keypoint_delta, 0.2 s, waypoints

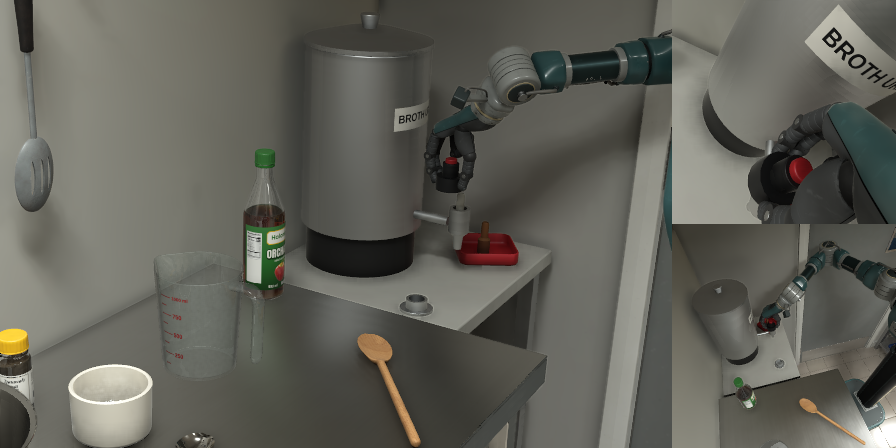R 213 576 1807, -1 100 0, -65 0 76, 39, tips 15 19 124, 24 73 125, 7 73 126, -10 43 56, -22 42 51. Base. Camera 776, 1 35 94, 100 -3 0

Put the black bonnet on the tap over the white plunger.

R511485508496500517504500484t502523495i499488498m500488497r500500500l501500500 B500500500
